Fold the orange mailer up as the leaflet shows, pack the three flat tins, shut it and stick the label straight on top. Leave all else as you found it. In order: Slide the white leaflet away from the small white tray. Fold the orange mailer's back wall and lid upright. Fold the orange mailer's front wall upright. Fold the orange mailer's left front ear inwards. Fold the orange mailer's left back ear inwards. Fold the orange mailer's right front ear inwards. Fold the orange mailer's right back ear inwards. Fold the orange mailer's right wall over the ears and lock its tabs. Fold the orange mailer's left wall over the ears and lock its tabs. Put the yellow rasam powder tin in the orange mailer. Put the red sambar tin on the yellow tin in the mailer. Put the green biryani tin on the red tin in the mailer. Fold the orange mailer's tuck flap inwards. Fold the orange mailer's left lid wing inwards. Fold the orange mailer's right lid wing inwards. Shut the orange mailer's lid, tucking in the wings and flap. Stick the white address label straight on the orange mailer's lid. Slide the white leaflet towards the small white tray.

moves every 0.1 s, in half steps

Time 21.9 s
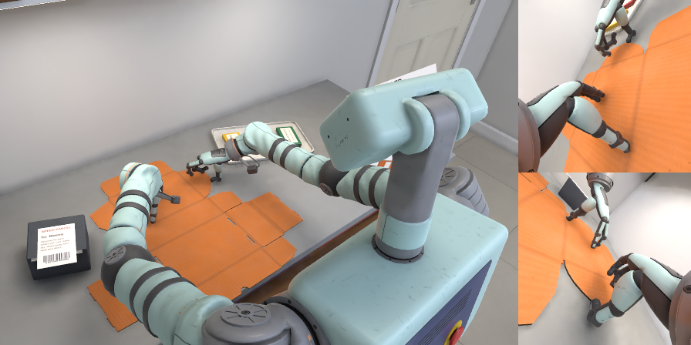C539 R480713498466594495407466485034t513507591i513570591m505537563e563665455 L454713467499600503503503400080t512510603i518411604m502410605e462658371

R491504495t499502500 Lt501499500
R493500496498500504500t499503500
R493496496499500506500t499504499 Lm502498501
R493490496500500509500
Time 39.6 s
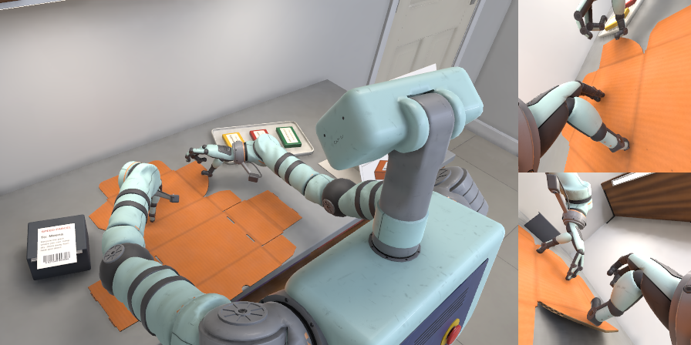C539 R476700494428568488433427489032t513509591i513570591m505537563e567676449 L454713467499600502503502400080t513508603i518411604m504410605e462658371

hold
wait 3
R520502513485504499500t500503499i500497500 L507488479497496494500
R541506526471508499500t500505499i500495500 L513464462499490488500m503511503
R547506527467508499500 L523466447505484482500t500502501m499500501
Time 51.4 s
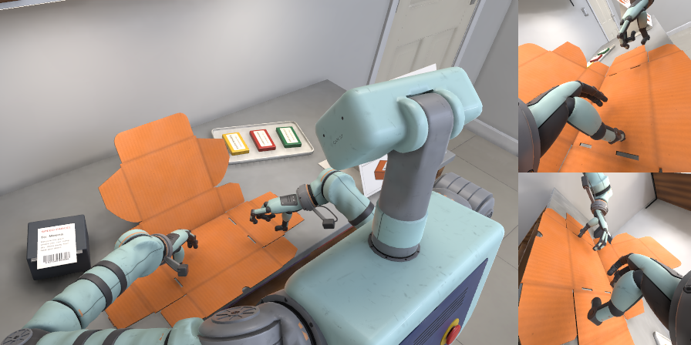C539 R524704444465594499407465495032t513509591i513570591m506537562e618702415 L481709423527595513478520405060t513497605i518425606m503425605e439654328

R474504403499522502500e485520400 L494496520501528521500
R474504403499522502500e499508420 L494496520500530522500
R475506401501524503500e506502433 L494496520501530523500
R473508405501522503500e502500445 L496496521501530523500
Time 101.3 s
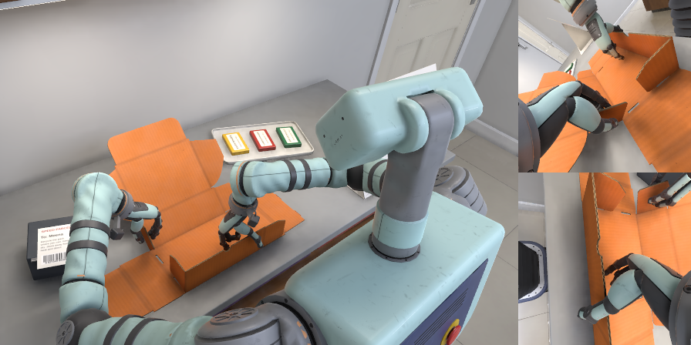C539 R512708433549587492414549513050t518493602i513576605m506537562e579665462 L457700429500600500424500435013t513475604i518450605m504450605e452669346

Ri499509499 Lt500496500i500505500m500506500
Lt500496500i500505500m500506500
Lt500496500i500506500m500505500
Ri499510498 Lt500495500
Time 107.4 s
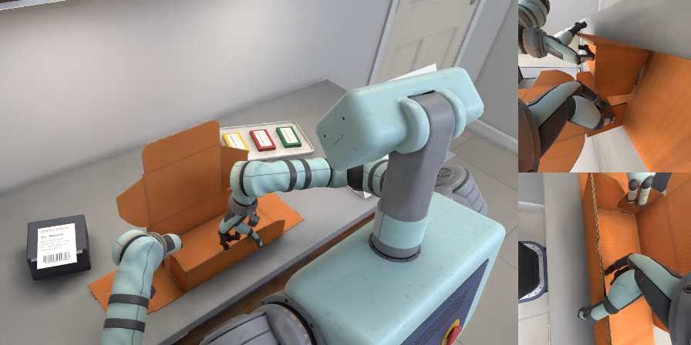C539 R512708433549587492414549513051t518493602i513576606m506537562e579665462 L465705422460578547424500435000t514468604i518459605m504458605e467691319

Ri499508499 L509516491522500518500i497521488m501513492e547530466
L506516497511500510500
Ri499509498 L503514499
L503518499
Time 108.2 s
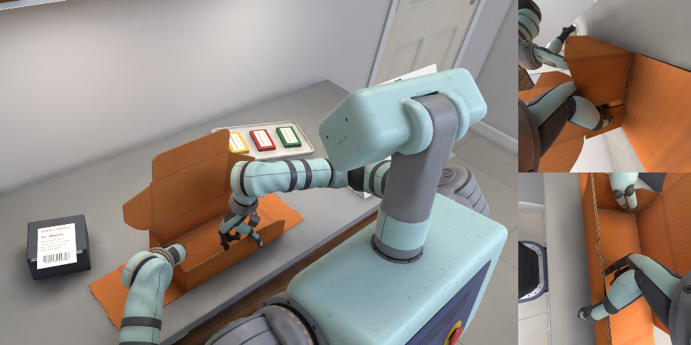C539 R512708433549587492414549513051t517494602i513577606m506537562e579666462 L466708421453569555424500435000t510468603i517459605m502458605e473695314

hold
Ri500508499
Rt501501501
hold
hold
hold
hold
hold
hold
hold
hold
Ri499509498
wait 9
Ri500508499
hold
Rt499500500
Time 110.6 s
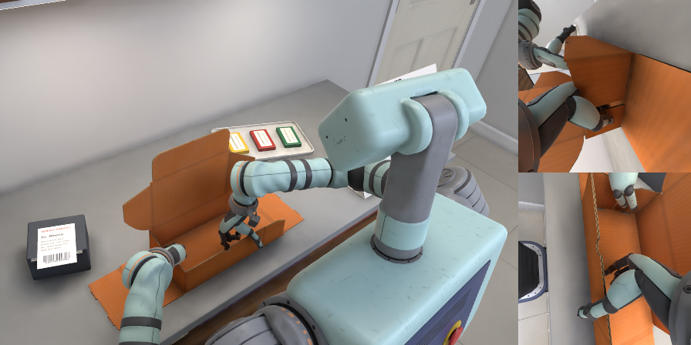C539 R512708433548587492414549513050t518494603i513577606m506537562e579666462 L466708421453569555424500435000t509468603i517459605m502458605e473695314

hold
Ri500509498
hold
Ri500510498
hold
hold
hold
Ri499511497
hold
hold
hold
hold
hold
Rt501500500
Ri500510498
hold
hold
Ri500509498
hold
Rt499500500
Ri499508499
Ri499507499
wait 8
Ri500507499
hold
hold
hold
hold
Ri499506499
Rt501500500
hold
hold
Ri500506499
hold
Rt499500500
hold
hold
hold
hold
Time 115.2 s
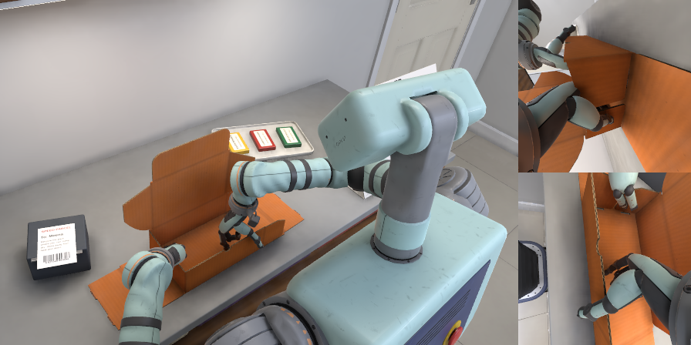C539 R512708433549587492414549513050t518494603i513577606m506537562e579666462 L466708421453569555424500435000t509468603i517459605m502458605e473695314

R510466503498504499500e508484511
R521428504498508504500e516462526
R529414513494512511500t496497500i500506499
R536420526491518518500t495496500i500506499
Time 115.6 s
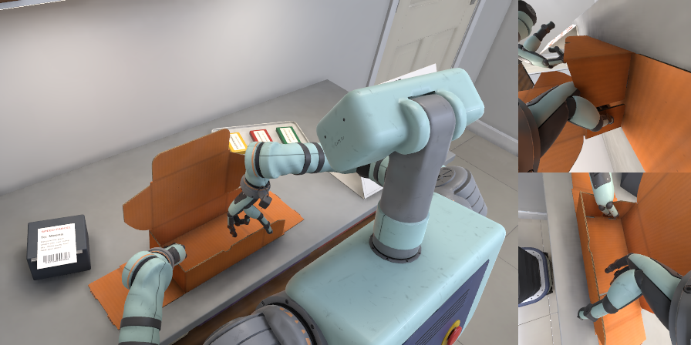C539 R517693435542590486412544519056t516492603i513585605m506537562e583659467 L466708421453569555424500435000t509468603i517459605m502458605e473696314

R535442532489522521500i500505499
R531466532486524522500
R528480533486524522500t499499500i500501500e580518494
R525486534488524523500i500501500
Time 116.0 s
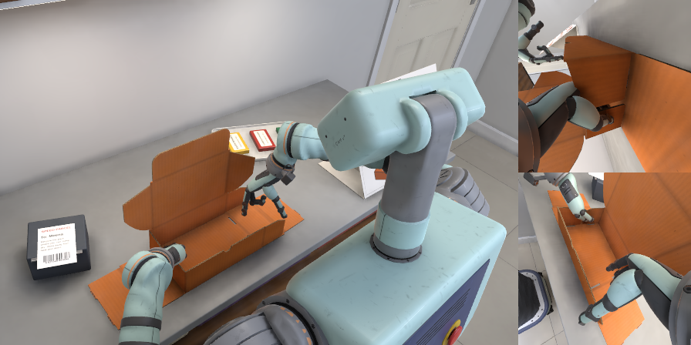C539 R523686442522593472410531531061t513489603i513589604m506537562e600658469 L466708421453569555424500435000t509468603i517459605m502458605e473695314

R525490534488526523500
R526492532488526523500
R524492531490524524500
R524490531490524524500
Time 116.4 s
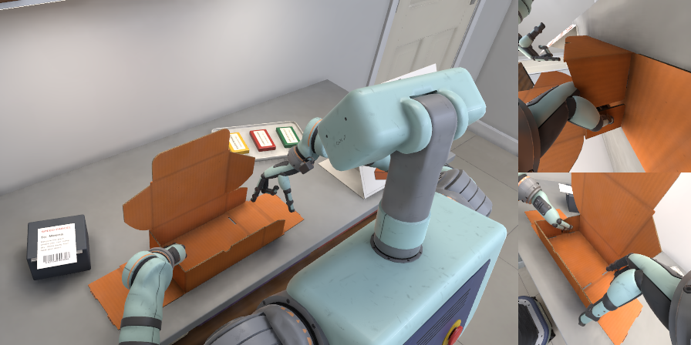C539 R528684449498592461413518546061t513489603i513589604m506537562e617662464 L466708421453569555424500435000t509468603i517459605m502458605e473695314

R524492531488524523500e566526465
R524492528489522521500
R514496516493514514500
R503498506
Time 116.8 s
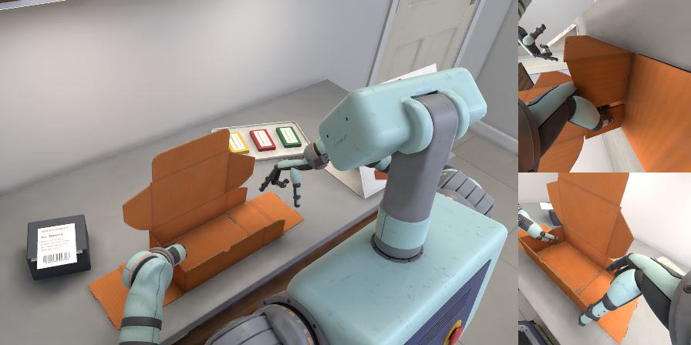C539 R531683453481588456418510557061t513489603i513589604m506537562e629666458 L466708421453569555424500435000t509468603i517459605m502458605e473695314

hold
hold
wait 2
R497500496
hold
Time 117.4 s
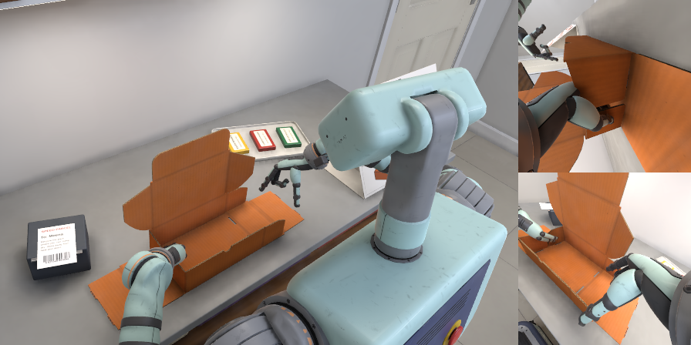C539 R531683453481588456418510557061t513489603i513589604m506537562e629666458 L466708421453569555424500435000t509468603i517459605m502458605e473695314

R496500498
hold
hold
R487500507495510509500t500502501i500498501
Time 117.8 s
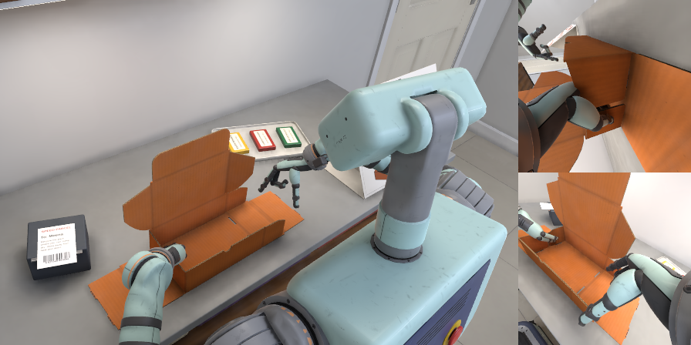C539 R531683453481588456418510556061t513489603i513589604m506537562e628666458 L466708421453569555424500435000t509468603i517459605m502458605e473695314

R472500515491520518500t500508501i500493501
R467500516489524521500t500510498i500489496
R467500516491522522500t500512494i500488492
R465502520491522522500i499489487
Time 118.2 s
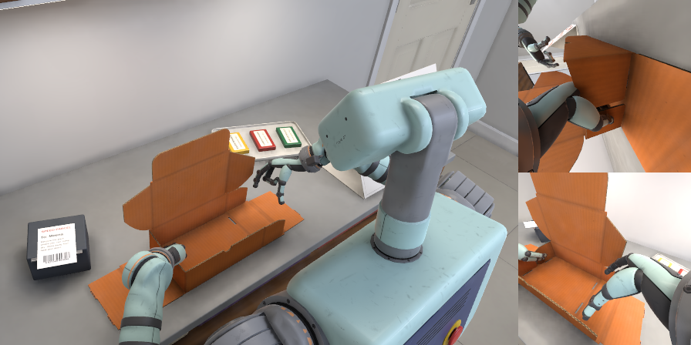C539 R523683457461580455427503568045t512499602i513576601m506537562e626674453 L466708421453569555424500435000t509468603i517459605m502458605e473695314

R462502525493520519500i500497494
R458500532494512511500t497498492i500497494e463526494
R457500539498504504500e455510508
R457498543t499499489e455498517
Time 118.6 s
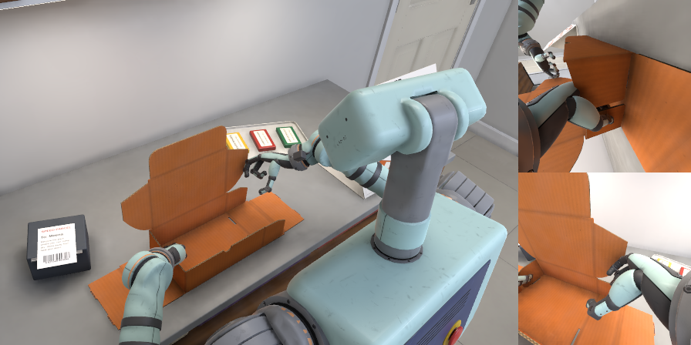C539 R514684464450574455434500575033t514507598i513570592m506537562e619680451 L466708421453569555424500435000t509468603i517459605m502458605e473695314

R459498544t499501493
R459498544t499500500i500499500
R464498538t499504501i500496499m500500499
R491498509t500502498i500502501m500500501
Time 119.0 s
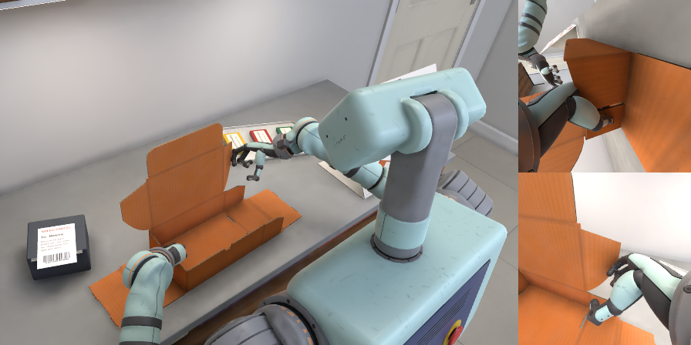C539 R506684473450574455434500575031t513508595i513566591m506537562e609678455 L466708421453569555424500435000t509468603i517459605m502458605e473695314

R521498477
R533498463i499505501
R532498465
R518498478
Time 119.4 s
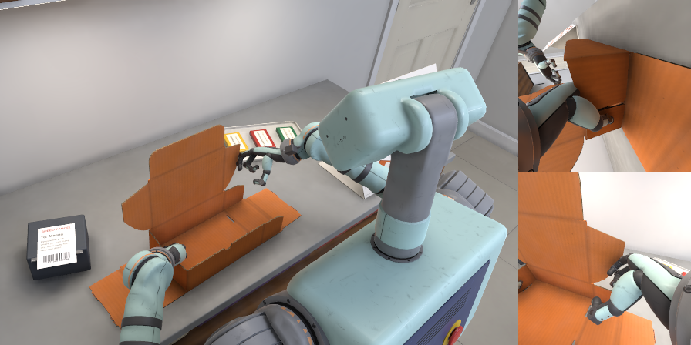C539 R512683467450574456434500575031t513510591i512571592m506537563e616679453 L466708421453569555424500435000t509468603i517459605m502458605e473695314

R505498491
Ri500499500
hold
R504502500
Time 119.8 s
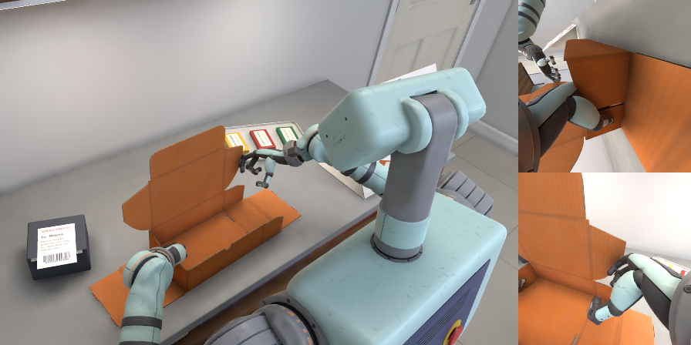C539 R513684466450574456434500575031t513510591i513570592m506537563e617679453 L466708421453569555424500435000t509468603i517459605m502458605e473695314

R536522505500498500500e535508480
R568544508500496500500e567512463
R580554499500494500500e577510452
R576558483
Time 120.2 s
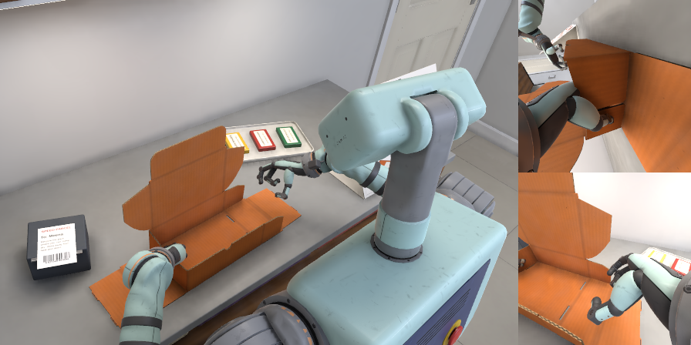C539 R527694466451574454432500573031t513510591i513570592m506537563e629681446 L466708421453569555424500435000t509468603i517459605m502458605e473695314

R563558461
R546556443
R516552443
R489546456
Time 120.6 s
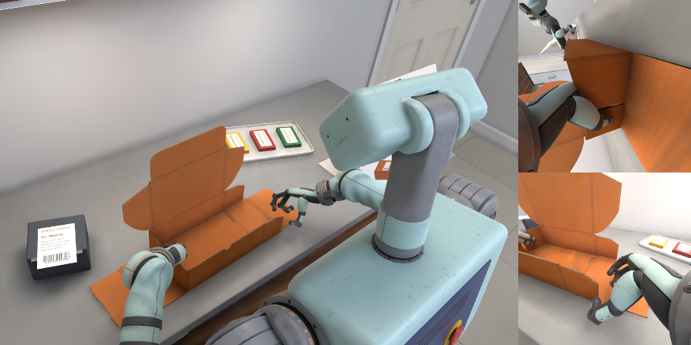C539 R535706455451574454432500573031t513510591i513570592m506537563e640685432 L466708421453569555424500435000t509468603i517459605m502458605e473695314

R466534482
R453520507e453524507
R451510524e449518521
R449500532e448510529
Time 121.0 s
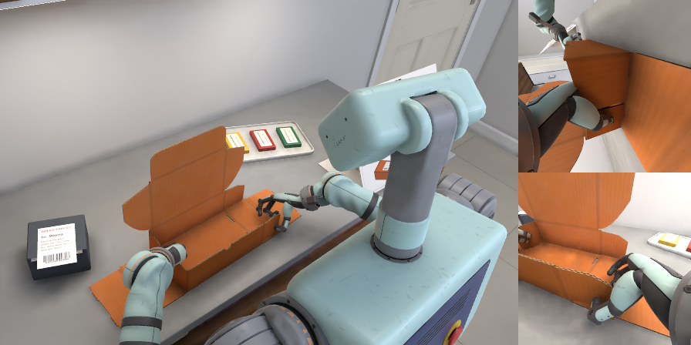C539 R525711457451574454431500573031t513509591i513570592m506537563e631690432 L466708421453569555424500435000t509468603i517459605m502458605e473696314

R444496525t499500500e445508528
R441494514e442508520
R440494498t499500500
R442496486t499500499
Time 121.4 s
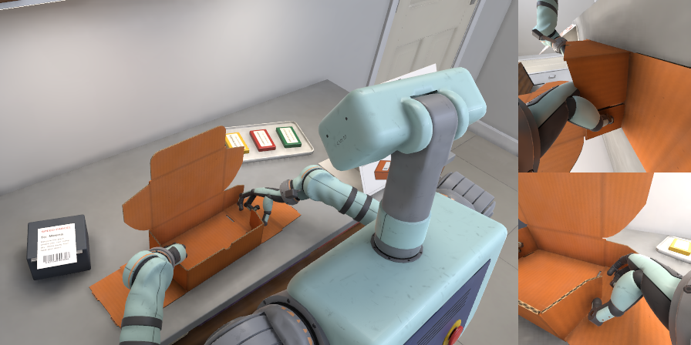C539 R513710459451574454431500573032t512509591i513570592m506537563e619692437 L466708421453569555424500435000t509468603i517459605m502458605e474695314

R449498473t500500499
R457498466
R468498461t501500500
R478498459t502499500
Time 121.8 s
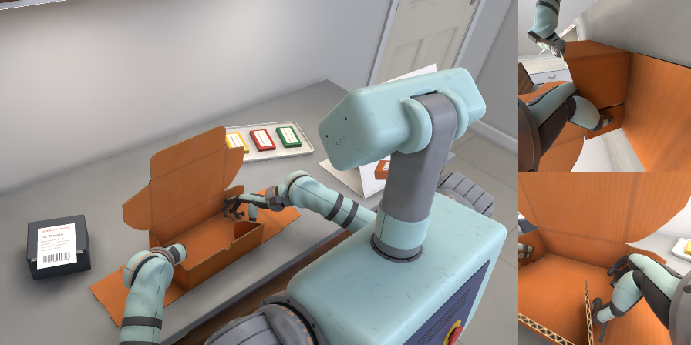C539 R504710452451574454431500573031t511509591i513570592m506537563e611695434 L466708421453569555424500435000t509468603i517459605m502458605e474695314

R485498460
R490500463
R496500478t502500500
hold
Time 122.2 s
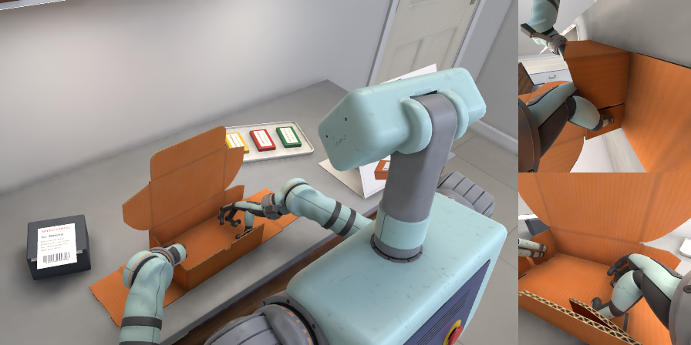C539 R503710446451574454431500573032t513509591i513570592m506537563e609697431 L466708421453569555424500435000t509468603i517459605m502458605e473695314

R498498499
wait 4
Rt500499500
hold
hold
R501498503
R505500521t499500499
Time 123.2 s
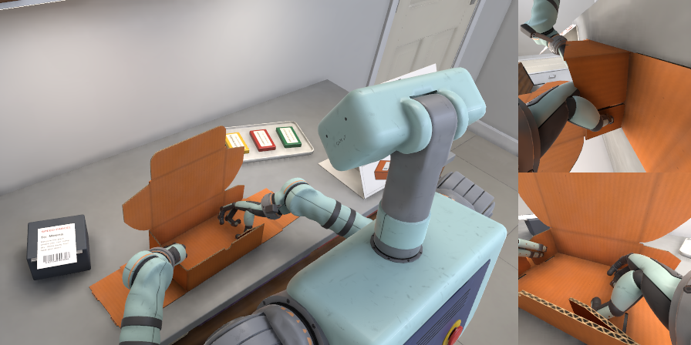C539 R503710446451574454431500573032t513509591i513570592m506537563e609697431 L466708421453569555424500435000t509468603i517459605m502458605e473695314

R508504540
R519506550
R532506555
R544502568t500499500e531478527
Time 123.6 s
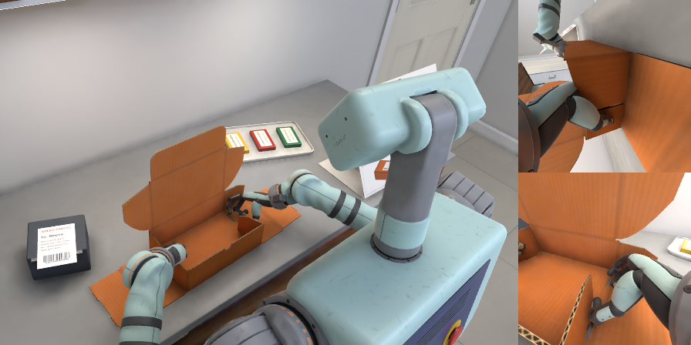C539 R508712458451574454431500573031t512510591i513570592m506537563e613694436 L466708421453569555424500435000t509468603i517459605m502458605e473695314

R548496581e533472533
R543490590e524466540
R528486589e506468539
R490490567i500500499
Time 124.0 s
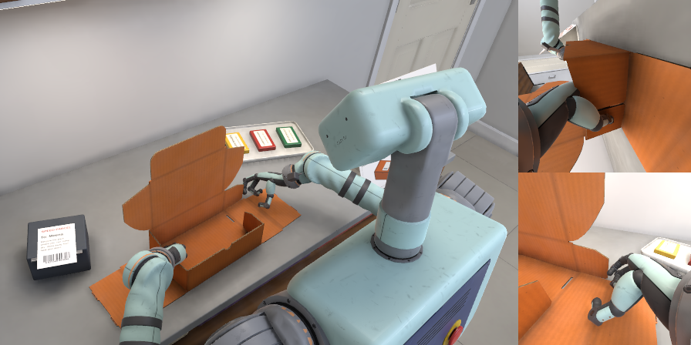C539 R516710478451574454431500573032t512509591i513570592m506537563e618687444 L466708421453569555424500435000t509468603i517459605m502458605e473696314

R455496538
R459500497
R481502463
R509502448
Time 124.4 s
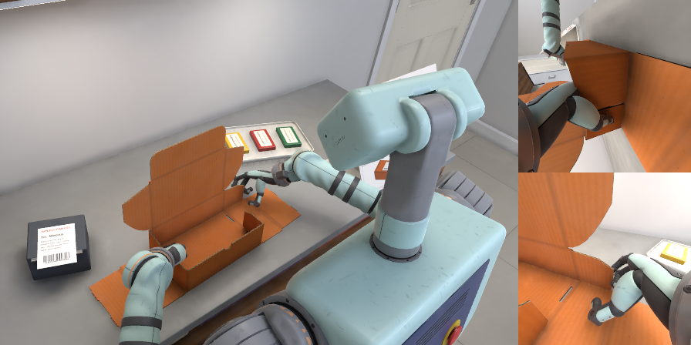C539 R510710476451574454432500573032t512509591i513570591m506537562e611687446 L466708421453569555424500435000t509468603i517459605m502459605e474696314

R527500444
R523498440500498500500m499500500
R511496436
R497496437
